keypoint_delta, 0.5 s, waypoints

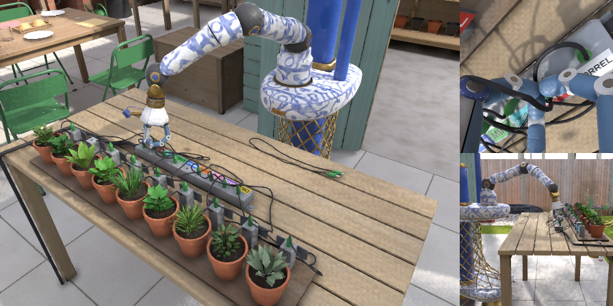R -275 671 976, -17 97 -18, 30 22 93, 1, tips 0 -5 133, 12 5 132, -7 5 133. Base. Camera 736, -1 58 81, 100 1 0

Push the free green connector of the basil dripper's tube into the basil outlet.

R483502482540512544538503536t500504498i498500500m503498498 B500500500
